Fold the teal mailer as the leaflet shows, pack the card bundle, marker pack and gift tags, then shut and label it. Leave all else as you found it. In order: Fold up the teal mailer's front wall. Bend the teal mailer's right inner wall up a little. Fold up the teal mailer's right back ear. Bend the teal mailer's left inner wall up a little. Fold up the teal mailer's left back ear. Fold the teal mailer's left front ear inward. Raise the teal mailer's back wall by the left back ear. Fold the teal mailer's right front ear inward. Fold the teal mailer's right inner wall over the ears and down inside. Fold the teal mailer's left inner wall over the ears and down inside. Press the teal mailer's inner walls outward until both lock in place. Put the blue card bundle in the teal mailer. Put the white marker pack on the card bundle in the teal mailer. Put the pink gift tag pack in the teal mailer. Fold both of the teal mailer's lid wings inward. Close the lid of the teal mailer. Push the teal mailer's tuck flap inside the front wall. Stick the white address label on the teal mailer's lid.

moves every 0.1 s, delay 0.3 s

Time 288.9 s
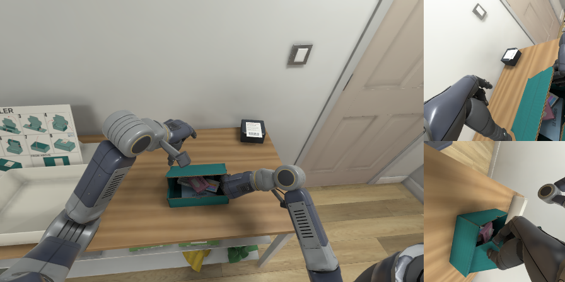C544 R514638339465555576420524445000t516536623i517550625m506545563r490543556l478541551e571637253 L481602345495597522451516414072t515512623i515394624m506456574r490460566l479461560e422611287

L513512502494487494500
L509517499496492496500e505506496
L505521496
L501520495
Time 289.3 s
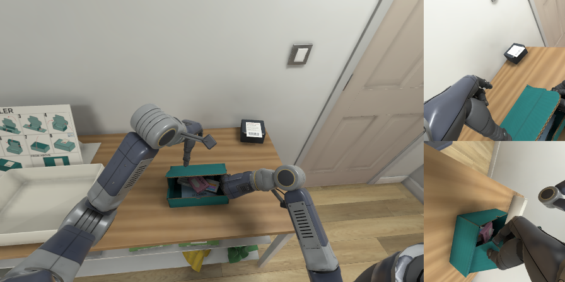C544 R514638339465555576420524445000t516536623i517550625m506545563r490543556l478541551e571637253 L489607347502600509473509404072t515512623i515394624m506456574r490460566l479461560e430611291

L500515496
L500508497
R501501499 L500503498
hold
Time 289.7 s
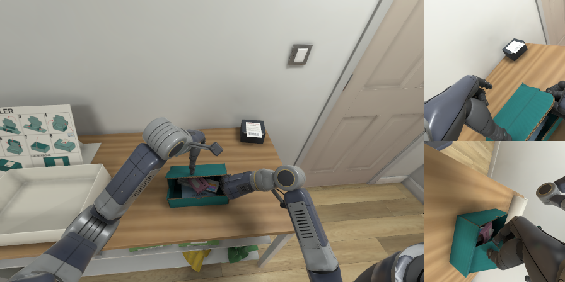C544 R514639339465555576420524445000t516536623i517550625m506545563r490543556l478541551e571637253 L490614346502600509474509404072t515512623i515394624m506456574r490460566l479461560e430615287

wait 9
Rt496519492
hold
hold
Lt500500499
hold
hold
Lt500498500
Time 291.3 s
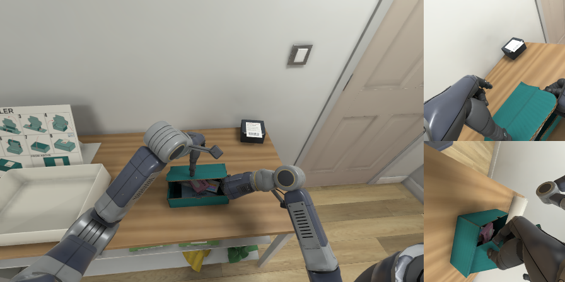C544 R514639339465555575420524445000t516537623i517550625m506545563r490543556l478541551e571637253 L490615345502600508474509404072t515512623i515394624m506456574r490460566l479461560e430616286

Lt501497501
Lt501496501
Lt501496501
hold
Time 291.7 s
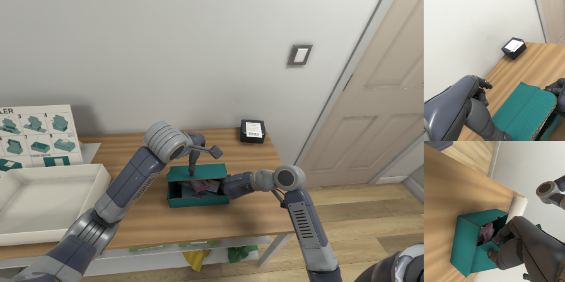C544 R514639339465555575420524445000t516536623i517550625m506545563r490543556l478541551e571637253 L490615345502600508474509404070t515510623i515394624m506456574r490460566l479461560e430616286

hold
hold
hold
Lt501500500
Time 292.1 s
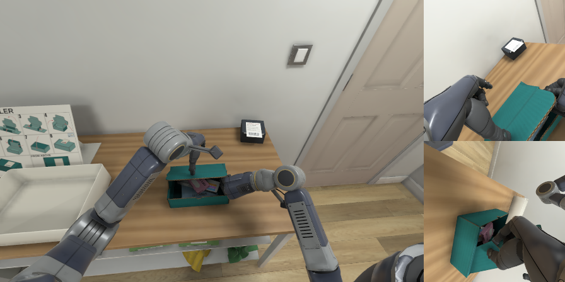C544 R514639339465555575420524445000t516536623i517550625m506545563r490543556l478541551e571637253 L490615345502600509474509404066t515507623i515394624m506456574r490460566l479461560e429616286

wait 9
Rt496514495i503482491
Rt499505499i501494498 Lt501501500
Rt500499500i500501500
Rt500498500i500502500
Rt500497500i500503500
Rt500496500i500504500
Rt499489500i498515499m500500502r500498504l500500503
Rt499491501i498513500m500499507r500499503l500499503
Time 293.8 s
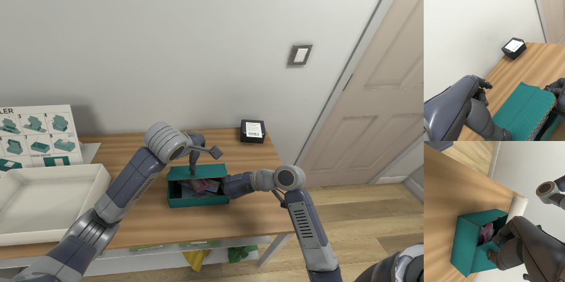C544 R514639339465556575420524445001t516533623i517554625m506545563r490543556l478541551e571637253 L490615345502600509474509404066t516507623i515394624m506456574r490460566l479461560e429616286

Rt499496501m500499505r500498507l501498506
Rr500500504l500499504
Rt500502500m500499504r500500504l500500503
Rr500500502l500500502
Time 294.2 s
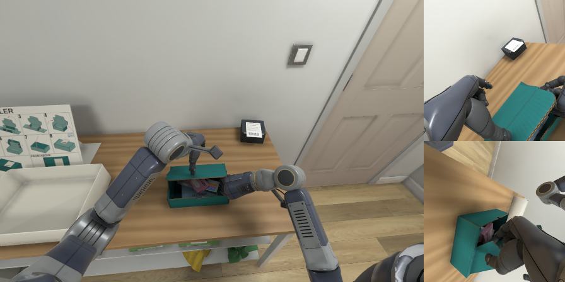C544 R514639339464556575420524445016t515525624i515567625m506544568r490541560l478540554e571637253 L490615345502600509474509404066t516506623i515394624m506456574r490460566l479461560e429616286

R500499498r500500502
R504494491m500500502
R508489484m500501502r500499501l500500501 Lt500501500
R510486481r500499501
R512487483
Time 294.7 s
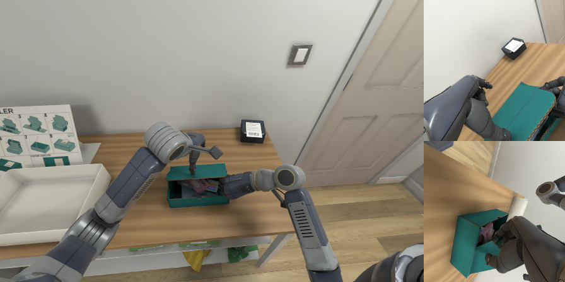C544 R515638337464556575420524445014t515526624i515567625m506542572r490541565l478539558e570637252 L490615345502600509474509404066t516507623i515394624m506456574r490460566l479461560e429616286

R523490491494504499500r500500501
R534492501487507498500t500495500i500505500e535491518
R535490510485508498500t500487500i500513500e547484529 Lt500502499
R529488517485509498500t500479500i500521500e544480535 L500501499
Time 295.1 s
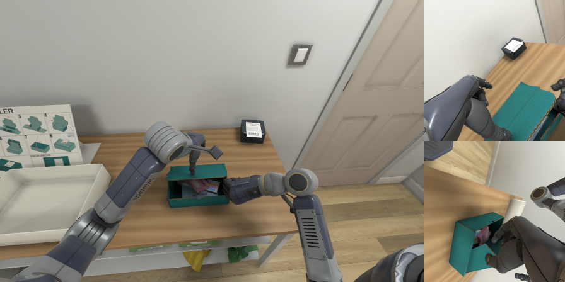C544 R522633332467558574419522446014t515526624i515567625m506543574r490540566l478539559e569638249 L490615346502600509474509404066t516506624i515394624m506456574r490460566l479461560e430616286

R508486525485509498500t500474500i500525500e535475546 L497504495501500500500
R488484532485509499500t500474499i500525499e524470555 L495508491503501499500
R479483535486509499500t500481498i500517498 L495510490505501499500
R477484534486509498500 L496510489506501499500
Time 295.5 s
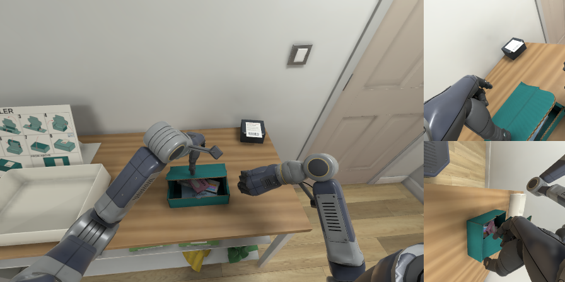C544 R533628339478575562413513453045t515506625i515589626m506543574r490540566l478540559e586629265 L489616345502600509474509404067t516507623i515394624m506456574r490460566l479461560e429617285

R474488532486509498500 L498510489506501498500
R471494531486509498500 L499510489507500498500
R467503526486509499500 L499510489507500498500t499501500
R465510521486509499500 L500510489506500498500
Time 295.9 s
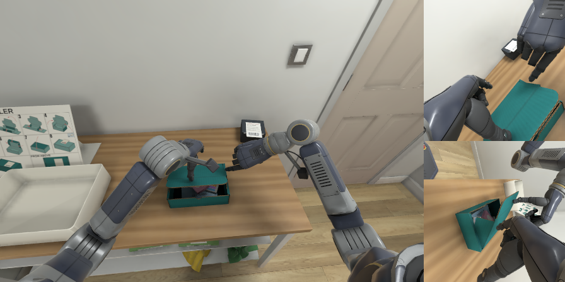C544 R524623353488588545407506463072t515488623i515606624m506543574r490540566l478540559e588615290 L489620341505598517473517405067t517507623i515394624m506456574r490460566l479461560e427624275

R464514518486509498500 L500511490506500498500
R464515517486509498500 L500512490506500499500
R464516517486509498500 L499512490505500499500
R465516518486509498500 L499512491505500498500e509512466
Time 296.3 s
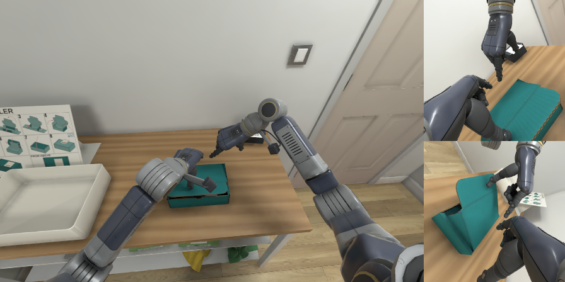C544 R511625362494596528404501474072t515488623i515606624m506543574r490540566l478540559e577606304 L489624337507597525474526407066t516506623i515394624m506456574r490460566l479461560e429631262

R465517518487509498500 L500512491505500498500e515512462
R465519517489508499500 L500511491505500499500e525511456
R472527511493504500500 L500513491504501499500
R482535504 L501512493505501498500
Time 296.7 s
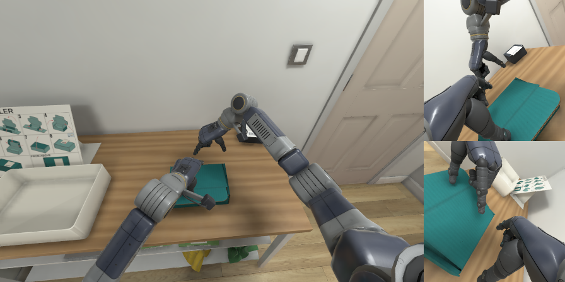C544 R495632370500600506401500487072t515488623i515606624m506543574r490540566l478540559e560597314 L489629334509594533475534409065t516506623i515394624m506456574r490460566l479461560e434637246

R492534497 L502511494505500498500
R499526492 L501512494505499499500e555488457
R502514488 L500514494505500499500e541486464
R503505487 L500514494505500499500t501502499
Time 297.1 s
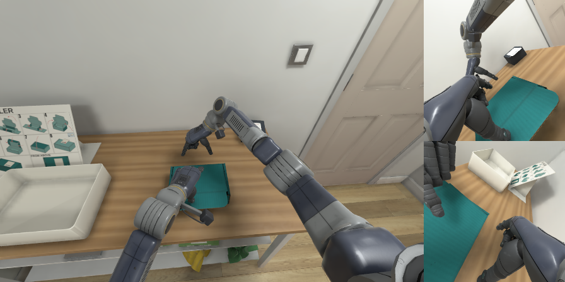C544 R484644374500600496400500492072t515488623i515606624m506543574r490540566l478540559e549595315 L489634331512591539475541412066t515506623i515394624m506456574r490460566l479461560e455638224

R501501491 L500514495504500499500
R500500496 L499514497503500499500
L499515499503500499500t502502500
L499516500503500499500
